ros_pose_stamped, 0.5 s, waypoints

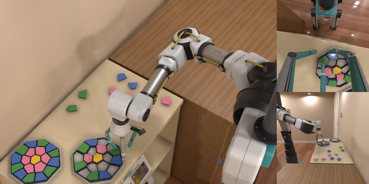R 450 -33 43, -2 1 -100, 47 88 0, 48, tips 0 -30 200, 26 15 200, -27 15 200. Base. Camera 54 676 1418, 26 -56 -78, -90 -43 1
pose: {position: {x: 0.4496, y: -0.0326, z: 0.0434}, orientation: {x: -0.243, y: -0.970, z: -0.002, w: 0.008}}
gripper: {position: 0.0483}
thumb: {thumb_x: 0.0000, thumb_y: -0.0305, thumb_z: 0.1998}
index: {index_x: 0.0264, index_y: 0.0153, index_z: 0.1995}
middle: {middle_x: -0.0265, middle_y: 0.0154, middle_z: 0.1997}
base: {forward: 0.0000, left: 0.0000, turn_left: 0.000}

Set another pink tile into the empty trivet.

pose: {position: {x: 0.4244, y: -0.1840, z: 0.0439}, orientation: {x: 0.131, y: -0.991, z: -0.001, w: 0.003}}
gripper: {position: 0.0482}
thumb: {thumb_x: 0.0000, thumb_y: -0.0304, thumb_z: 0.1999}
index: {index_x: 0.0264, index_y: 0.0154, index_z: 0.1994}
middle: {middle_x: -0.0266, middle_y: 0.0155, middle_z: 0.1996}
base: {forward: 0.0000, left: -0.0001, turn_left: 0.000}
